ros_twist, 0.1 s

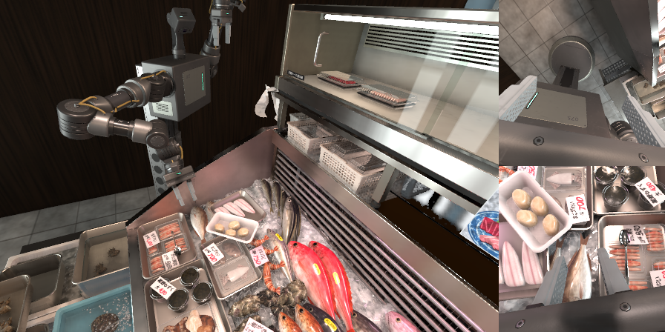R 404 -551 257, 54 -30 -78, -56 -83 -7, 40. L 313 -50 752, 0 0 -100, 0 -100 0, 110. Camera 815 -1134 877, -24 80 -55, 94 33 6

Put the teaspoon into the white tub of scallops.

right_twist: {linear: {x: -0.101, y: -0.095, z: -0.156}, angular: {x: 0.07, y: 0.20, z: -0.43}}
right_gripper: {position: 0.040}
left_twist: {linear: {x: 0.000, y: 0.000, z: 0.000}, angular: {x: 0.00, y: 0.00, z: 0.00}}
left_gripper: {position: 0.110}
